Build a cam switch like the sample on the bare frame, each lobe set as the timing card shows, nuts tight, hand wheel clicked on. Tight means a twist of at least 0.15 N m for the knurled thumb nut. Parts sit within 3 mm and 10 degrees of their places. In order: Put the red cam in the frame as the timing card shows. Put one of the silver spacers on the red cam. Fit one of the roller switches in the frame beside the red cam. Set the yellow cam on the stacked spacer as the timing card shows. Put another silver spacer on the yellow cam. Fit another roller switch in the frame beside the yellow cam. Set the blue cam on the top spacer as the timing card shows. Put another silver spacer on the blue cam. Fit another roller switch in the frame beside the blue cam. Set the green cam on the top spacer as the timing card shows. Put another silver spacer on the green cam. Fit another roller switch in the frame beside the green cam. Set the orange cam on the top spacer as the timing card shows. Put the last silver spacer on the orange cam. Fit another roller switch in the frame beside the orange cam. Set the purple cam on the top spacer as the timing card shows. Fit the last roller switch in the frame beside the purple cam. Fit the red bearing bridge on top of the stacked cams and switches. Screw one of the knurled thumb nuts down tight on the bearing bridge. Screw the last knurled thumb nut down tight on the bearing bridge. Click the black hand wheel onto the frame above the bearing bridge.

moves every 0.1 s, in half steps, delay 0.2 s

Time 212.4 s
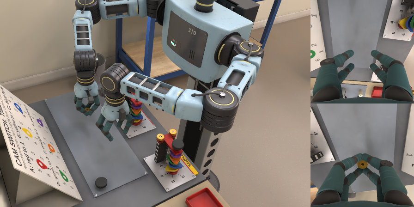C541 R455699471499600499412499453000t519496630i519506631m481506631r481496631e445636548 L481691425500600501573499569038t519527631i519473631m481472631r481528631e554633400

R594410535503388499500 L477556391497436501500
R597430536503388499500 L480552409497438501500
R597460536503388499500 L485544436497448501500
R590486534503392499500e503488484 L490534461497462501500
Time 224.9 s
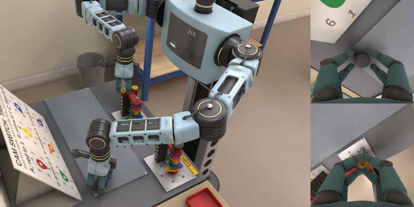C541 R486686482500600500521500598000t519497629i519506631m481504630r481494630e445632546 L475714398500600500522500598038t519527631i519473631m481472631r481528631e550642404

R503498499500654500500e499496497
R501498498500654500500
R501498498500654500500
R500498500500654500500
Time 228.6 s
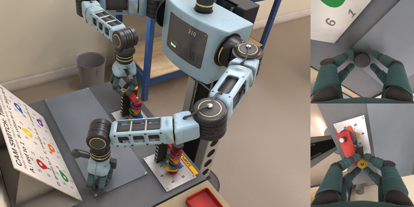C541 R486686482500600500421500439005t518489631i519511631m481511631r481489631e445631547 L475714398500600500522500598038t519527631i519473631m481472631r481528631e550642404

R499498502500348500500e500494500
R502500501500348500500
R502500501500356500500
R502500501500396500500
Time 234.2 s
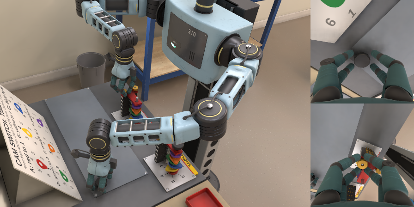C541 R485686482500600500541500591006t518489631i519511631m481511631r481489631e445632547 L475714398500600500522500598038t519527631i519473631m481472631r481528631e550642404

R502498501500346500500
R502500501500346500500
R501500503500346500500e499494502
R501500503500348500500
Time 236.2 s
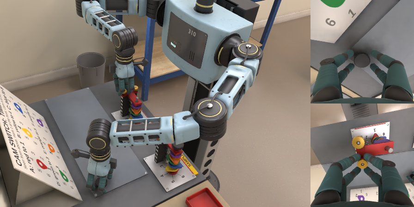C541 R486686483500600500541500409006t518489631i519511631m481511631r481489631e445632547 L475714398500600500522500598038t519527631i519473631m481472631r481528631e550642404

hold
R498498499500504500500t500505500i500495500m500495500r500505500
R494500498500512500500
R492500499500540500500t500505500i500495500m500495500r500506500
R493500502500584500500t500502499i500498499m500499499r500502499e499494504
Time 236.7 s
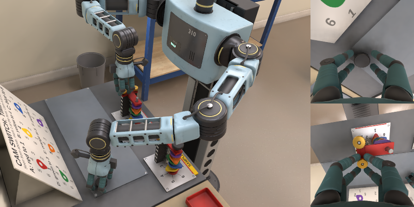C541 R485686482500600500539500408001t518491632i519509632m481509631r481492631e445632547 L475714398500600500522500598038t519527631i519473631m481472631r481528631e550642404

R494500504500622500500t500510495i500485492m500487493r500513493
R496500505500644500500t500517490i500474484m500476485r500524485
R498500506500652500500t500522486i500467477m500469478r500530478
R497498508500654500500t500519488i500470479m500470479r500530479
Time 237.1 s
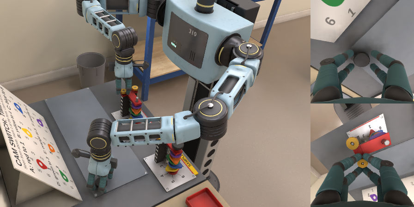C541 R485686483500600500494500400000t519494631i519507631m481506630r481495630e445631547 L475714398500600500522500598038t519527631i519473631m481472631r481528631e550642404

R497498508499654502500
R499498508499654502500
R502498507497656501500t499517490e499496502
R502498507498656499500
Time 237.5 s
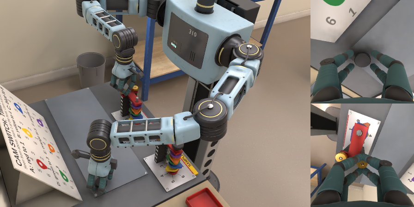C541 R485687482500600501420500440000t519498628i519504630m481505630r481495630e445632547 L475714398500600500522500598038t519527631i519473631m481472631r481528631e550642404

R503498505498656499500
R503498505500654500500
R505498504500654500500
R505500504500654500500
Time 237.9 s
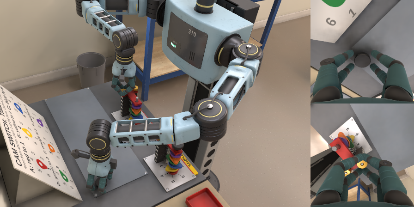C541 R486686483500600500406500535000t519497628i519506631m481505630r481495630e445632547 L475714398500600500522500598038t519527631i519473631m481472631r481528631e550642404

R506500502500654500500i500469477e499496496
R504500501500654500500
R504498501500654500500
R504498501500656500500
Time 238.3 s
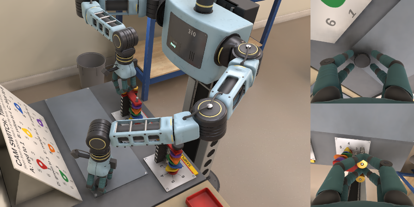C541 R486687482500600500457500590000t519497628i519506631m481505630r481495630e445631547 L475715398500600500522500598038t519527631i519473631m481472631r481528631e550642403

R503498499500656500500
R503500499500654500500
R503500499500654500500
R501500498500654500500
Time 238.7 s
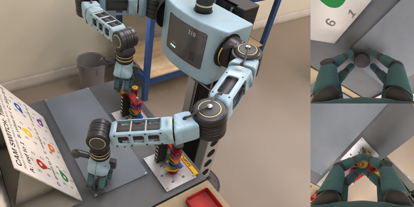C541 R486686482500600500542500591000t519497628i519506631m481505630r481495630e445632546 L475714398500600500522500598038t519527631i519473631m481472631r481528631e550642403

R501498498500654500500
R500498500500654500500e500496500
R500500500500656500500
R500500500500656500500
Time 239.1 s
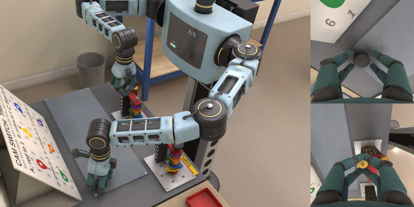C541 R485686482500600500599500515000t519497628i519506631m481505630r481496630e445632546 L475714398500600500522500598038t519527631i519473631m481472631r481528631e550642404

R500500500500628500500
R500498500500582500500
hold
hold
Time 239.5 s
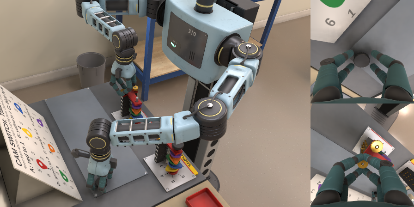C541 R485687482500600500583500445000t519497628i519506631m481505630r481496630e445632547 L475714398500600500522500598038t519527631i519473631m481472631r481528631e550642404

hold
hold
R502500501499492502500m500471480
R504500501499478502500t499511494i500476484m500478486r500522486
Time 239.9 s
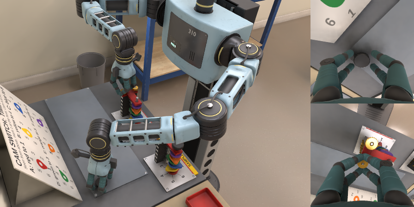C541 R485687482500600500580500440000t519497628i519506631m481505630r481496630e445632547 L475714398500600500522500598038t519527631i519473631m481472631r481528631e550642404

R503500503500438500500t499500499i500491494m500493496r500506496
R501498503500396500500t499492503i500503500m500504501r500495501
R501498503500366500500i500504500m500506501r500494501
R501498503500352500500t500493503
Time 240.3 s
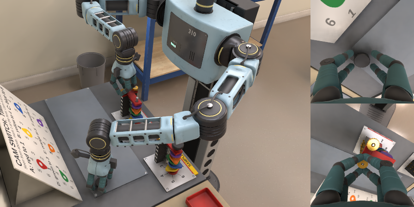C541 R485687482500600500594500465000t519496628i519506630m481506630r481494630e445632547 L475714398500600500522500598038t519527631i519473631m481472631r481528631e550642404

R501500503500348500500t500497501e500492500
R502500501500348500500
R502500501500348500500
R502498501500348500500
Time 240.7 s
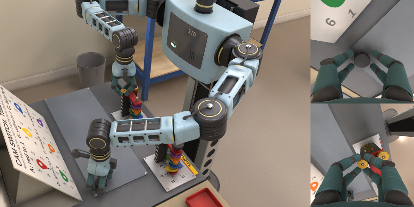C541 R485687482500600500592500538005t518489631i519511631m481511631r481489631e445632547 L475714398500600500522500598038t519527631i519473631m481472631r481528631e550642404

R501498503499346502500
R501498503499346502500
R501500503499346502500
R502500501500348500500
